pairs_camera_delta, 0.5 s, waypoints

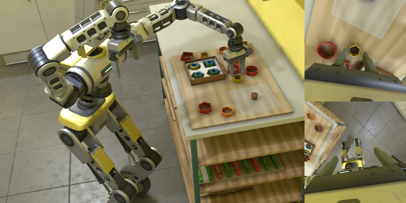R -89 -128 1509, 11 77 62, -52 58 -62, 110. L 397 -138 1999, 16 84 53, -91 33 -24, 48. Base. Camera 1247, -11 -77 -62

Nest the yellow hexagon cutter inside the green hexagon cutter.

R: position x=+0 y=+0 z=+0 | L: position x=+4 y=+20 z=+17 rotation rx=+0.1 ry=-0.1 rz=+0.0
